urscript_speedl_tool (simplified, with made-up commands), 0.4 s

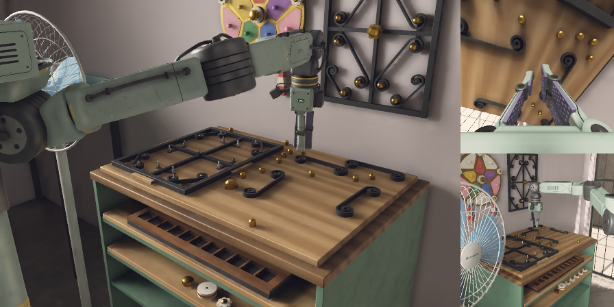R 175 381 1059, 0 100 0, 34 0 94, 14. Base. Camera 477, -1 36 93, 100 2 0

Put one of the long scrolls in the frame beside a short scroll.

speedl(in_tool([-0.149, -0.149, 0.000, 0.00, -0.01, -1.47]), a=5)
rq_move(225)
set_base([0.000, 0.000, 0.000])
